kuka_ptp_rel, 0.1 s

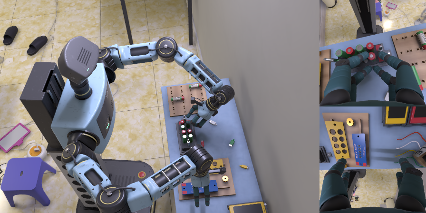R joints 116 49 -113 95 -73 86 -60, 502 -248 154, 0 0 -100, 19 -98 0, 112, tips 19 -66 131, 19 66 131, -19 66 131, -19 -66 131. L joints 100 14 -121 60 -41 99 125, 452 100 75, -61 -6 -79, 1 100 -9, 19, tips 19 19 131, 19 -16 131, -19 -9 130, -19 9 131. Torso joints 620. Base. Camera 531 -814 1411, -14 59 -80, 99 11 -9

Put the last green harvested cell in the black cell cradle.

L: PTP_REL {A1 0.87, A2 -0.05, A3 0.79, A4 1.26, A5 -2.02, A6 0.51, A7 -5.45}
L: GRIP(15.6)
L: SET_middle({middle_x 0.0, middle_y -5.9, middle_z 0.0})
L: SET_ring({ring_x 0.0, ring_y 5.9, ring_z 0.0})
